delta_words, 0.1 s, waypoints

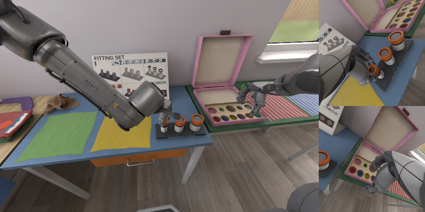R 361 332 361, 0 100 0, 3 0 100, 60, tips 12 13 134, 26 89 135, 7 89 136, -11 44 71. L 23 405 349, -1 100 0, -38 0 -93, 29, tips 15 -28 134, 25 -73 135, 7 -74 135, -11 -47 60. Base. Head -8 42. Camera 1250, 0 67 74, 100 0 0

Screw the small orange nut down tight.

R right 1 down 1 away 1 ccw 1 open 1t500500501i500500500m500500500r500499500 L left 1 away 1 cw 24 close 14t504460483i497519493m499519492r500501500 B500500500 E501500
